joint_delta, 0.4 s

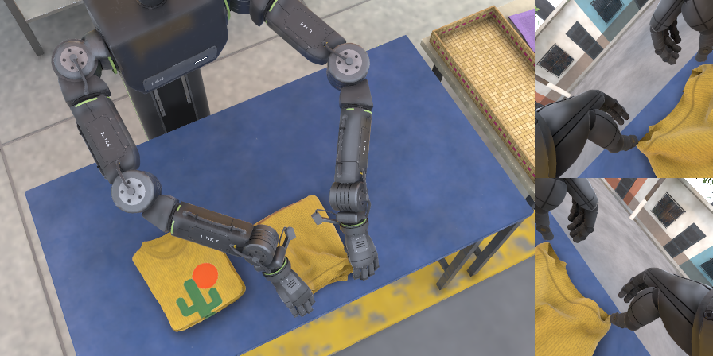R joints 67 8 -77 52 41 -49 40, 695 -16 842, 7 1 -100, 97 22 7, 27, tips 12 20 105, 17 59 105, 3 59 106, -10 59 102, -23 61 92. L joints 79 25 -102 62 61 -35 42, 697 135 841, 8 -2 -100, -97 23 -8, 27, tips 13 -19 105, 18 -59 105, 4 -59 106, -11 -59 102, -23 -61 91. Torso joints 710. Base. Camera 1015 -227 2268, -40 19 -90, 51 86 -4

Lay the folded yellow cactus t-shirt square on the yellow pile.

R519529493577515430533500t500499500i500500500m500501500r500500500l500500500 L530528500570503441530499t500500500i500500500m500500500r500500500l500500500 B500500500
